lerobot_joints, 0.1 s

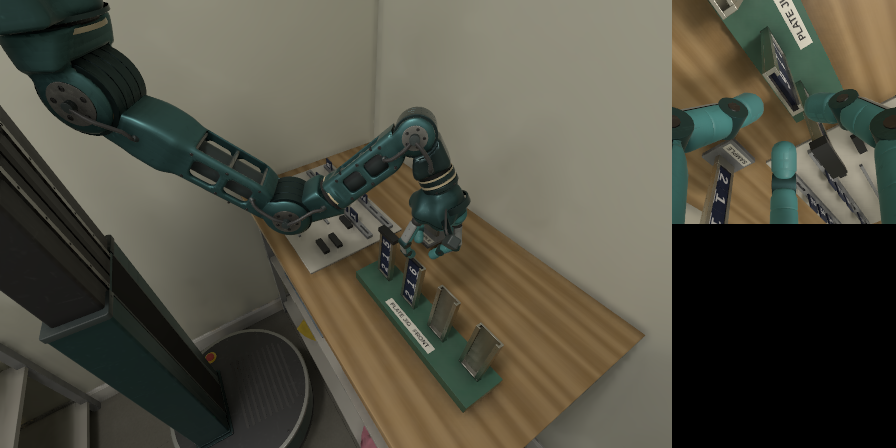R joints 29 42 89 -16 -101 -160, 514 -272 1070, -8 8 -99, -54 84 11, 33, tips 0 -25 153, 21 12 153, -22 12 152. Torso joints 753. Base. Camera 191 -587 1551, 29 66 -69, 89 -45 -5
{"j1.pos": 29.3, "j2.pos": 42.4, "j3.pos": 89.3, "j4.pos": -16.2, "j5.pos": -101.2, "j6.pos": -159.9, "grip.pos": 22, "thumb_x.pos": 0.0, "thumb_y.pos": -24.7, "thumb_z.pos": 152.7, "index_x.pos": 21.3, "index_y.pos": 12.3, "index_z.pos": 152.5, "middle_x.pos": -21.6, "middle_y.pos": 12.5, "middle_z.pos": 152.2, "t1.pos": 753.4, "forward.pos": 0.0, "left.pos": 0.0, "turn_left.pos": 0.0}

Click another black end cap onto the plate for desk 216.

{"j1.pos": 29.3, "j2.pos": 42.3, "j3.pos": 89.4, "j4.pos": -16.2, "j5.pos": -101.3, "j6.pos": -159.9, "grip.pos": 23, "thumb_x.pos": 0.0, "thumb_y.pos": -26.1, "thumb_z.pos": 152.7, "index_x.pos": 22.4, "index_y.pos": 13.1, "index_z.pos": 152.6, "middle_x.pos": -22.4, "middle_y.pos": 12.8, "middle_z.pos": 152.2, "t1.pos": 753.4, "forward.pos": 0.0, "left.pos": 0.0, "turn_left.pos": 0.0}
